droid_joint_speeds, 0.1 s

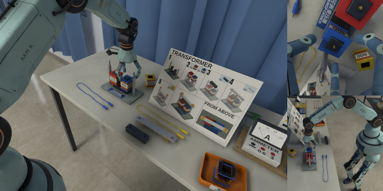R joints 6 43 75 2 55 11, 595 -61 927, 1 1 -100, 95 -31 1, 78, tips 0 -47 146, 41 24 146, -40 23 147. Torso joints 288. Base. Camera -102 -390 1423, 73 24 -63, 36 -93 5

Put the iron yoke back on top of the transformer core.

[0.02, -0.36, -0.11, 0.00, 0.47, -0.01, 0.45, 0.000, 0.000, 0.000, 0.000, 0.000, 0.000, 0.000, 0.000, 0.000, 0.000, 0.000, 0.000, 0.00]
